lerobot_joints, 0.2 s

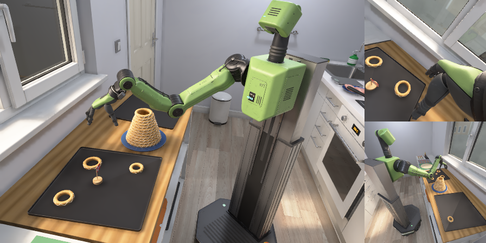R joints 48 21 82 -97 26, 659 -360 201, 1 2 -100, 80 -60 -1, 96, tips 15 -10 124, 21 104 125, 4 104 125, -13 104 122. Torso joints 721. Base. Camera 970 563 758, -55 -68 -49, -80 60 7
{"j1.pos": 48.4, "j2.pos": 20.7, "j3.pos": 81.6, "j4.pos": -97.4, "j5.pos": 25.8, "grip.pos": 100, "thumb_x.pos": 15.2, "thumb_y.pos": -10.0, "thumb_z.pos": 123.7, "index_x.pos": 20.7, "index_y.pos": 104.1, "index_z.pos": 124.8, "middle_x.pos": 3.7, "middle_y.pos": 104.0, "middle_z.pos": 125.4, "ring_x.pos": -12.8, "ring_y.pos": 104.1, "ring_z.pos": 121.6, "t1.pos": 720.7, "forward.pos": 0.0, "left.pos": 0.0, "turn_left.pos": 0.0}

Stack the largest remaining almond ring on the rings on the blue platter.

{"j1.pos": 48.2, "j2.pos": 20.8, "j3.pos": 82.5, "j4.pos": -97.8, "j5.pos": 25.9, "grip.pos": 100, "thumb_x.pos": 15.3, "thumb_y.pos": -10.2, "thumb_z.pos": 124.0, "index_x.pos": 20.7, "index_y.pos": 104.1, "index_z.pos": 125.0, "middle_x.pos": 3.7, "middle_y.pos": 104.5, "middle_z.pos": 125.9, "ring_x.pos": -12.8, "ring_y.pos": 104.1, "ring_z.pos": 121.6, "t1.pos": 720.7, "forward.pos": 22.4, "left.pos": 0.2, "turn_left.pos": 0.9}
